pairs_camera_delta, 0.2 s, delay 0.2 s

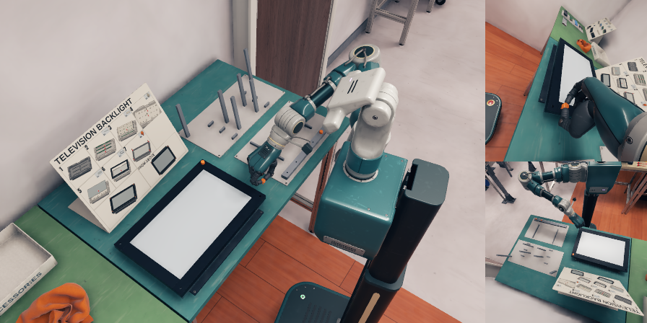R 62 66 1397, -4 69 72, -78 43 -46, 2, tips 18 34 106, 18 58 108, 6 43 67, -10 41 59, -21 41 53. Base. Camera 1205, -1 -65 -76

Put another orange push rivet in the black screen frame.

position x=-12 y=+35 z=+17 rotation rx=+0.0 ry=-0.1 rz=+0.4 grip=-2 thumb thumb_x=+1 thumb_y=+2 thumb_z=-1 index index_x=+1 index_y=-4 index_z=-1 middle middle_x=+0 middle_y=+0 middle_z=+0 ring ring_x=+0 ring_y=+0 ring_z=+0 little little_x=+0 little_y=+0 little_z=+0 | base forward=+0 left=+0 turn_left=+0.0
